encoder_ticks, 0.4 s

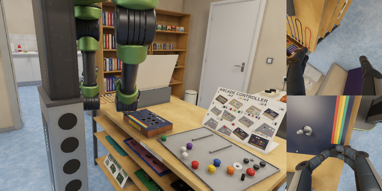R joints -66 27 71 -31 -74 -125, 366 298 873, -2 0 -100, -97 -23 2, 12, tips 0 -17 143, 12 12 145, -12 13 145. L joints 69 -9 126 -30 -114 -46, 166 596 941, 16 53 -83, -85 -36 -39, 126, tips 0 75 145, 12 -74 147, -12 -74 147. Torso joints 665. Base. Camera -241 -736 1366, 56 78 -29, 82 -57 4
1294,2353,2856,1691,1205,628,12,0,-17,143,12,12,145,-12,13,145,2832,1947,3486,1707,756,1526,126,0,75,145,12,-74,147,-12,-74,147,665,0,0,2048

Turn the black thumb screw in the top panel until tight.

1283,2526,2559,1633,869,1268,0,0,3,134,12,-1,139,-12,-7,137,2831,1949,3482,1707,756,1526,126,0,75,145,12,-74,147,-12,-74,147,665,0,0,2048
